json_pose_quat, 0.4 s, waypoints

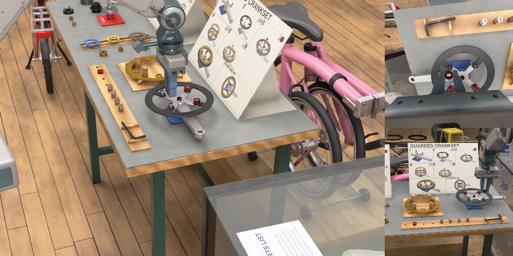R 617 -96 114, 0 0 -100, 14 99 0, 18. Base. Camera -69 -1473 985, 40 74 -54, 88 -47 1
{"arm": {"position": [0.617, -0.096, 0.114], "rotation": [0.001, 0.069, 0.998, -0.002], "gripper": 0.018}, "base": [0.000, 0.000, 0.000]}

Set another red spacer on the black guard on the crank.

{"arm": {"position": [0.617, -0.096, 0.090], "rotation": [0.002, 0.068, 0.998, -0.003], "gripper": 0.000}, "base": [0.000, 0.000, 0.001]}
